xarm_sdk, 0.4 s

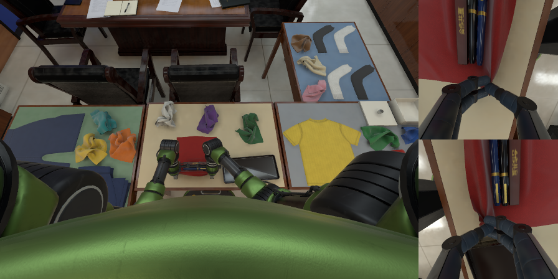R 272 -14 831, 0 0 -100, 100 0 0, 0, tips 0 1 139, 12 1 143, -12 2 143. L 271 184 831, 0 0 -100, -100 0 0, 0, tips 0 3 140, 12 -6 144, -12 -5 144. Base. Head 0 69. Camera 88 1 1808, 36 0 -93, 0 -100 0
right.set_servo_cartesian([272.2, -14.3, 831.0, 180.0, -0.2, 90.1])
right.set_gripper_position(0)
right.move_thumb(0.0, 0.8, 139.0)
right.move_index(11.5, 1.4, 142.8)
right.move_middle(-11.5, 1.8, 142.8)
left.set_servo_cartesian([271.3, 183.9, 831.0, 179.9, -0.2, -89.8])
left.set_gripper_position(0)
left.move_thumb(0.0, 3.1, 140.4)
left.move_index(11.5, -5.6, 143.9)
left.move_middle(-11.5, -5.1, 143.7)
base.move(0.0, 0.0, 0.0)
head.move(0.0, 68.7)

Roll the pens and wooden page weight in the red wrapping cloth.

right.set_servo_cartesian([297.8, -15.7, 842.2, 179.9, -0.3, 90.1])
right.move_thumb(0.0, 16.5, 129.0)
right.move_index(11.5, -13.2, 134.7)
right.move_middle(-11.5, -12.8, 134.8)
left.set_servo_cartesian([297.5, 186.0, 841.3, 179.9, -0.2, -89.8])
left.move_thumb(0.0, -15.5, 129.1)
left.move_index(11.5, 11.5, 134.7)
left.move_middle(-11.5, 10.5, 136.1)
